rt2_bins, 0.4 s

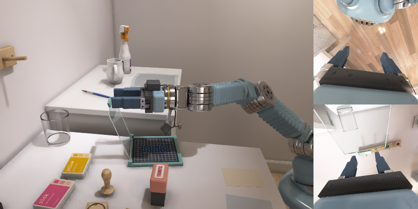R 791 -454 922, 83 -56 0, 56 83 0, 54. L 310 32 905, 0 0 -100, 0 100 0, 94. Camera 1093 100 1179, -57 -72 -40, -79 61 2

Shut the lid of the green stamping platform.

0 135 123 128 128 128 128 109 128 128 128 128 128 128 0
